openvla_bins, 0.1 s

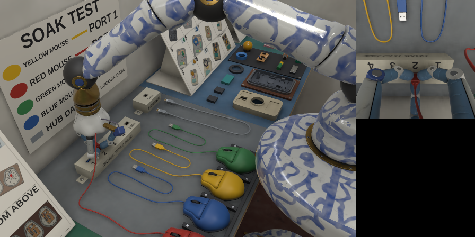R -219 85 880, -1 74 67, -87 33 -38, 9, tips 0 -13 132, 12 6 131, -9 5 130. Base. Camera 675, 0 -76 -65

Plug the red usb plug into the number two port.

128 128 128 128 128 128 0 128 124 131 132 130 132 124 130 132 128 128 128
